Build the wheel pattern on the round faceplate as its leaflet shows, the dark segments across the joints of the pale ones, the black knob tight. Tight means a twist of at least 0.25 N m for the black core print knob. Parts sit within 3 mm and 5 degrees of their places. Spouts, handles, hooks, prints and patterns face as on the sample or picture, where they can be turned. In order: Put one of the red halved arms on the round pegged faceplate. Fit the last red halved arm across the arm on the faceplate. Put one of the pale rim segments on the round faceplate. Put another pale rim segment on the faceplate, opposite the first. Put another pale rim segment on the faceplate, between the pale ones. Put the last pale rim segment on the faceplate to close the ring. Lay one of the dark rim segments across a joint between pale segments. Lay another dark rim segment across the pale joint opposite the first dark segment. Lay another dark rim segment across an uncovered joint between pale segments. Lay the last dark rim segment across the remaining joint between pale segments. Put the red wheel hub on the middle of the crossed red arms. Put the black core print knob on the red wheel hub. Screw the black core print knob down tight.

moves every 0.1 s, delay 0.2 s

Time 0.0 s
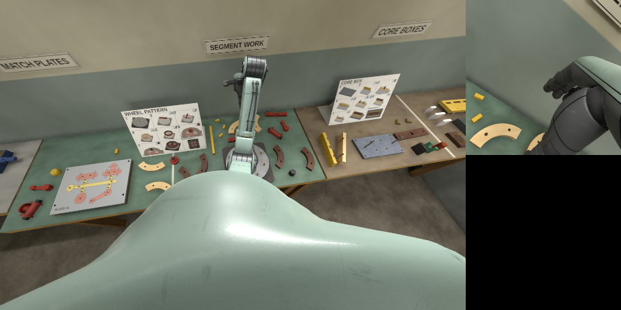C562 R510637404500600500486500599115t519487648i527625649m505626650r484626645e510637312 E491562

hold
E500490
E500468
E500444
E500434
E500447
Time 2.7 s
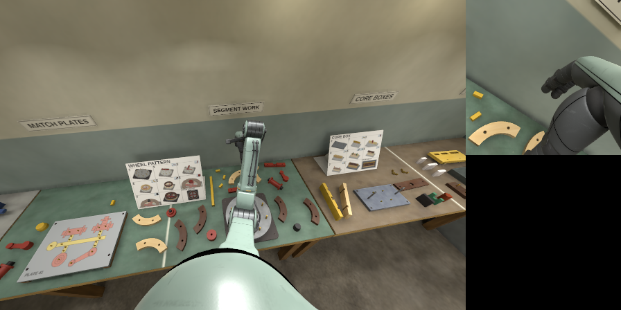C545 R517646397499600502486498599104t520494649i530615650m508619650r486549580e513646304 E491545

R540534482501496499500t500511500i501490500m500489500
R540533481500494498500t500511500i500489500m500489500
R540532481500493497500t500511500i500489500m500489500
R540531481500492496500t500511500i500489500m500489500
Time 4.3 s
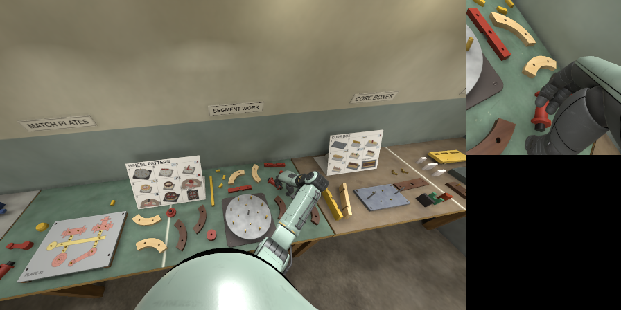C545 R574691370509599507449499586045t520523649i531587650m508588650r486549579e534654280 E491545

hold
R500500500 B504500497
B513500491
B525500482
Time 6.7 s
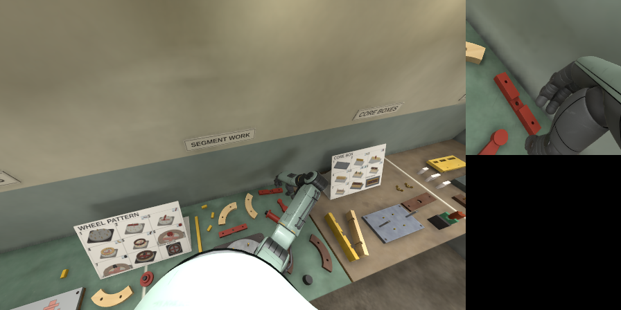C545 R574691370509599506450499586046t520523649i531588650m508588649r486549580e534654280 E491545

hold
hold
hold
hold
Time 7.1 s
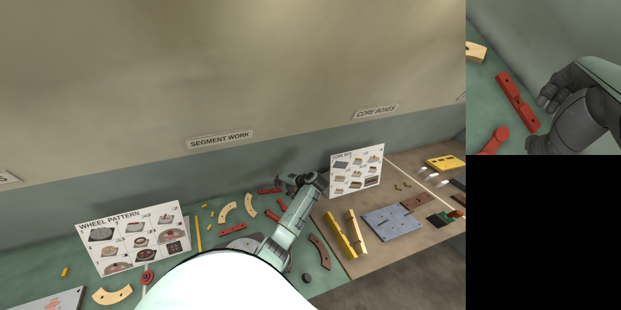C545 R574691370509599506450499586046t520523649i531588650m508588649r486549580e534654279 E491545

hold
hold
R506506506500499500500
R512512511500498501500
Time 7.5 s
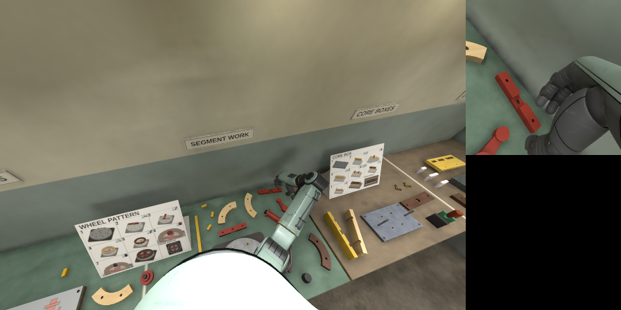C545 R574691371509599507450499586046t520523649i531588650m508588649r486549580e534654280 E491545

R516517518499499501500
R517521523498500501500
R511522517499499500500
R504520508
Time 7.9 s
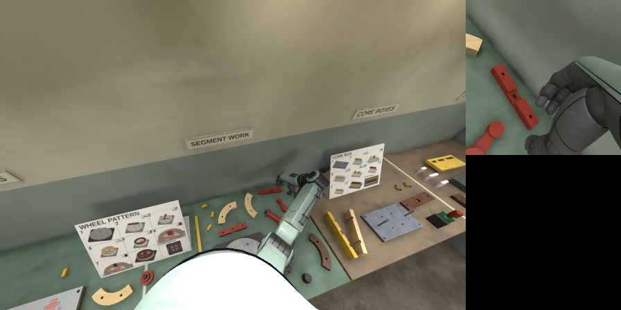C545 R580698378507600505448500586046t520523649i531588650m508588649r486549580e540648287 E491545

R500512502
R500503499
R500500499500500500500
hold
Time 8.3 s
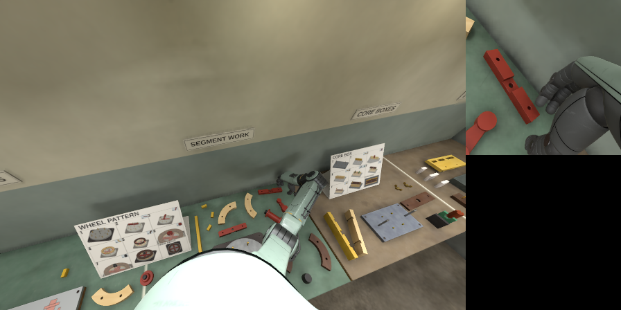C545 R582704380508600505447500585046t520523649i531588650m508588649r486549580e541646289 E491545

hold
R499504500
R499510500500502500500
R499513500
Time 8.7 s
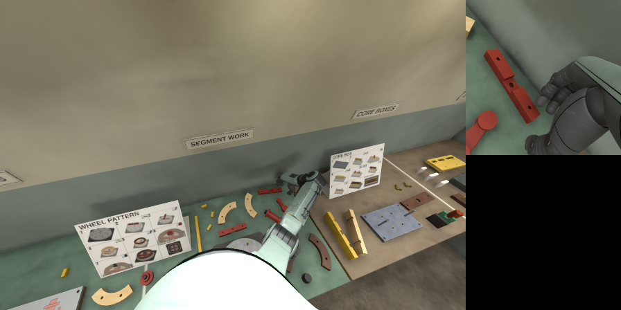C545 R582704379507600504447500585046t520523649i531588650m508588649r486549580e541646289 E491545

R499512500
R500509500
R500506500
R502505499
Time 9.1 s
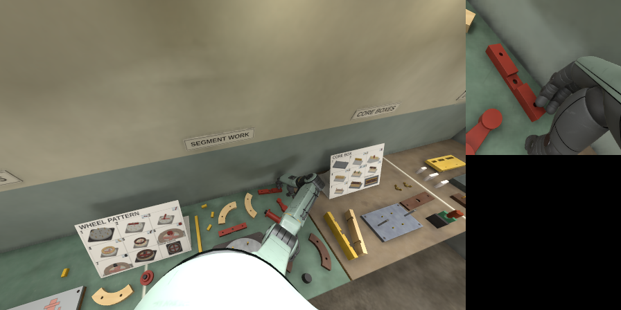C545 R581709380507600505449500586045t520523649i531587650m508588649r486549580e541646289 E491545

R504505499
R507505499i500501501
R511505498
R517505497
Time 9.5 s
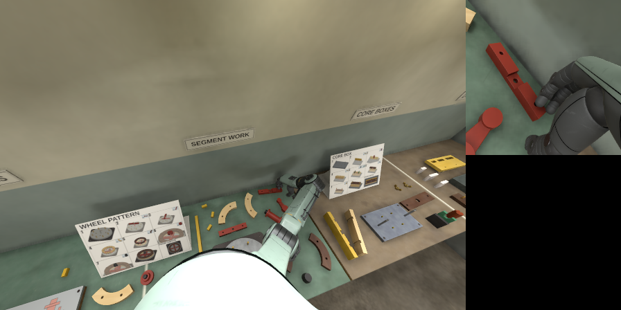C545 R583709380507600505449499586046t520523649i531588650m508588649r486549580e543645290 E491545

R523505496i499499500
R525506496
R526506496i499497500
R526505495i499496500
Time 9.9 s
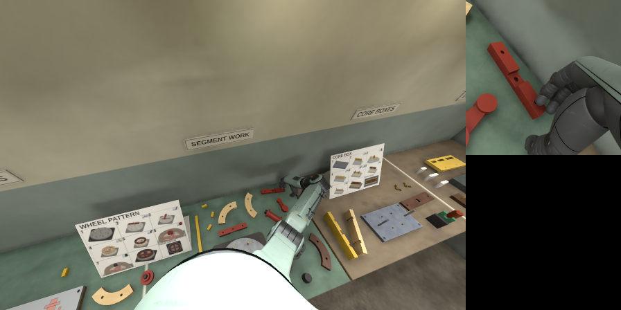C545 R590709379506600505449499586047t520523649i531591650m508588649r486549580e549641291 E491545

R525505495i499495500
R517503497i499494499
R507499498
R498493501498505499500i499496499
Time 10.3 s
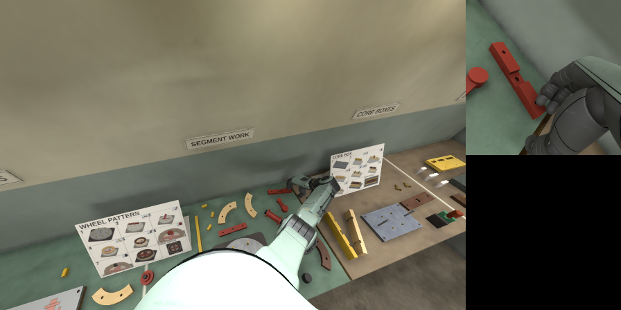C545 R600709378506600505449499586047t520523649i531590650m508588649r486549580e556634294 E491545

R491485504498511500500i500501500
R486486505499515502500
R484491505499518503500
R484495506499519503500i501501500
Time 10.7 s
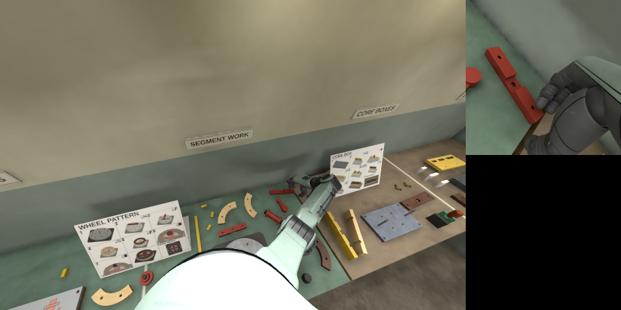C545 R598705378506600503459500591045t520523649i530586650m508588649r486549580e549640290 E491545

R484496506499518503500
R486497505500515503500
R490498503500511502500
R495499501500506501500
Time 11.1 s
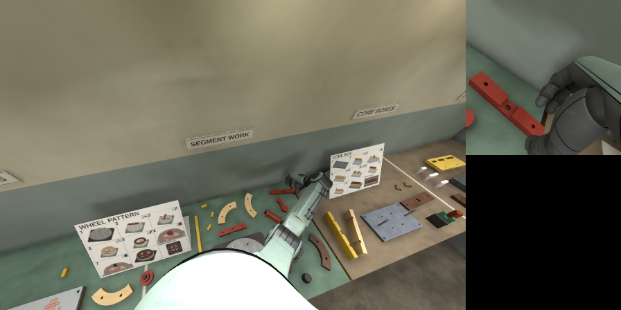C545 R590702381501600500488500599045t520523649i531588650m508588649r486549580e541647287 E491545

hold
hold
hold
hold
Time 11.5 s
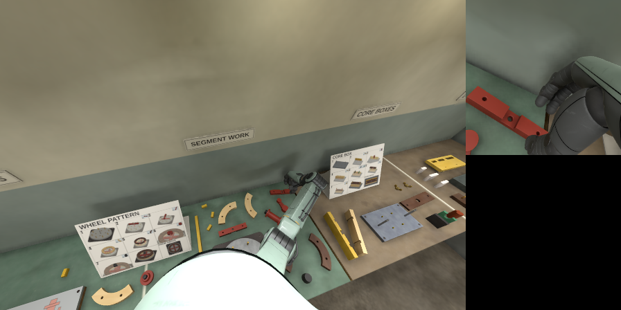C545 R589702381500600500493500600046t520523649i531588650m508588649r486549580e539649286 E491545

R500509501499501500500t500503500i500498500m500498500
R500518501t500505500i500496500m500496500
R500522502500501500500
R500520502t500504500i500496500m500496500
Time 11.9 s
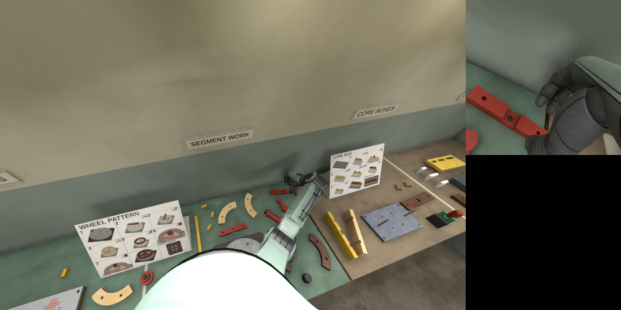C545 R589705382500600499494501600043t520525649i531587650m508587649r486549580e540648287 E491545

R500515502t500504500i500496500m500496500
R500510501t500504500i500496500m500496500
R500506500t500504500i500496500m500496500
R499503500t500504500i500496500m500496500
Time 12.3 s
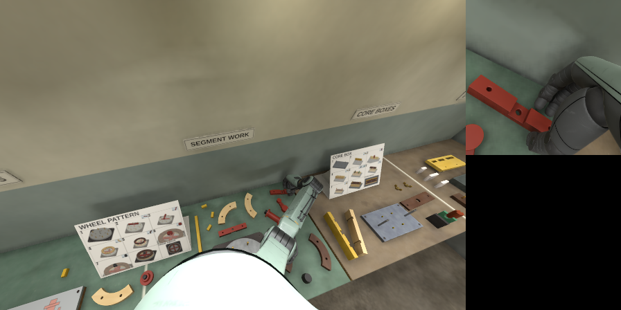C545 R589713382500600499495501600033t520530649i531582650m508582649r486549580e540648288 E491545

Rt499504500i500496500m500496500
Rt500505500i500496500m500496500
Rt500505500i500496501m500496501
Rt500506499i500496500m500496500
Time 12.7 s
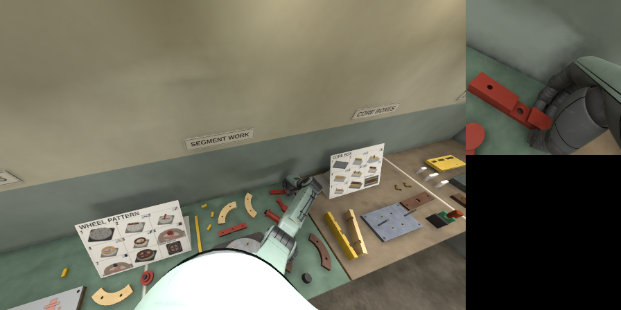C545 R589714382500600500495500600025t520533649i531577650m508577649r486549580e540648288 E491545

Rt500505499i499499500m500499500
Rt501512497i499497498m500497498r500500497
R500501500t501518495i499494498m500494497r500500496
R500497500t502519494i499492497m500493496
